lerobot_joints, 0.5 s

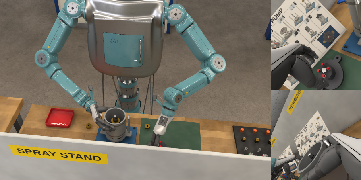R joints 31 36 -76 92 65 23 64, 430 2 153, 6 100 -2, 100 -6 1, 96, tips 14 -11 123, 20 106 124, 3 101 126. L joints 35 46 -52 106 33 -58 33, 478 212 93, -1 0 -100, -95 31 1, 65, tips 15 -7 125, 24 -87 126, 6 -87 125. Torso joints 393. Base. Camera 1252 190 1190, -70 -8 -71, -12 99 1
{"right_j1.pos": 31.4, "right_j2.pos": 35.6, "right_j3.pos": -75.6, "right_j4.pos": 91.6, "right_j5.pos": 65.1, "right_j6.pos": 23.3, "right_j7.pos": 64.0, "right_grip.pos": 100, "right_thumb_x.pos": 14.0, "right_thumb_y.pos": -10.9, "right_thumb_z.pos": 123.2, "right_index_x.pos": 19.9, "right_index_y.pos": 106.2, "right_index_z.pos": 123.9, "right_middle_x.pos": 3.1, "right_middle_y.pos": 101.1, "right_middle_z.pos": 126.0, "left_j1.pos": 34.5, "left_j2.pos": 46.3, "left_j3.pos": -51.6, "left_j4.pos": 105.6, "left_j5.pos": 33.0, "left_j6.pos": -57.8, "left_j7.pos": 33.3, "left_grip.pos": 68, "left_thumb_x.pos": 15.1, "left_thumb_y.pos": -6.5, "left_thumb_z.pos": 124.5, "left_index_x.pos": 24.2, "left_index_y.pos": -87.1, "left_index_z.pos": 125.6, "left_middle_x.pos": 6.1, "left_middle_y.pos": -86.9, "left_middle_z.pos": 125.2, "t1.pos": 392.7, "forward.pos": 0.0, "left.pos": 0.0, "turn_left.pos": 0.0}

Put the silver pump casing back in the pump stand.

{"right_j1.pos": 32.1, "right_j2.pos": 34.4, "right_j3.pos": -77.7, "right_j4.pos": 88.3, "right_j5.pos": 63.0, "right_j6.pos": 25.8, "right_j7.pos": 66.7, "right_grip.pos": 88, "right_thumb_x.pos": 17.2, "right_thumb_y.pos": 32.0, "right_thumb_z.pos": 126.2, "right_index_x.pos": 19.0, "right_index_y.pos": 80.3, "right_index_z.pos": 129.0, "right_middle_x.pos": 5.0, "right_middle_y.pos": 81.6, "right_middle_z.pos": 125.2, "left_j1.pos": 33.2, "left_j2.pos": 44.6, "left_j3.pos": -51.2, "left_j4.pos": 104.2, "left_j5.pos": 28.8, "left_j6.pos": -58.3, "left_j7.pos": 36.8, "left_grip.pos": 68, "left_thumb_x.pos": 15.2, "left_thumb_y.pos": -6.2, "left_thumb_z.pos": 124.5, "left_index_x.pos": 24.2, "left_index_y.pos": -87.3, "left_index_z.pos": 125.6, "left_middle_x.pos": 6.0, "left_middle_y.pos": -87.1, "left_middle_z.pos": 125.2, "t1.pos": 392.9, "forward.pos": 0.0, "left.pos": 0.0, "turn_left.pos": 0.0}
